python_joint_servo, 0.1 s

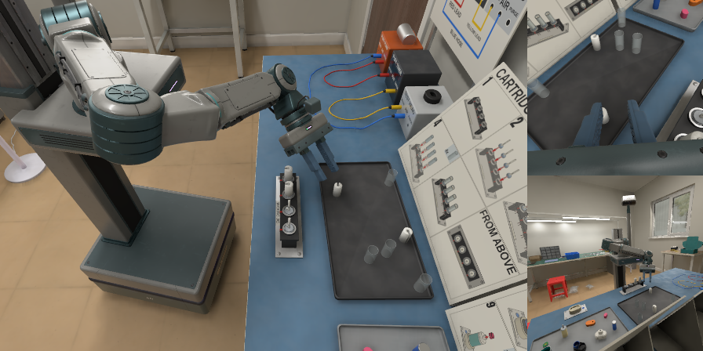R joints 50 86 72 118 38 -89 113, 626 -73 92, 61 -45 -66, -60 -80 0, 30. Torso joints 534. Base. Camera 617 -579 652, -17 63 -76, 97 22 -4
arm.servo_j([0.873, 1.504, 1.257, 2.060, 0.662, -1.555, 1.975])
arm.gripper.move(0.030)
torso.move(0.534)
base.move(0.000, 0.000, 0.000)

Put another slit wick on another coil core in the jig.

arm.servo_j([0.752, 1.541, 1.276, 1.924, 0.713, -1.673, 2.058])
torso.move(0.527)
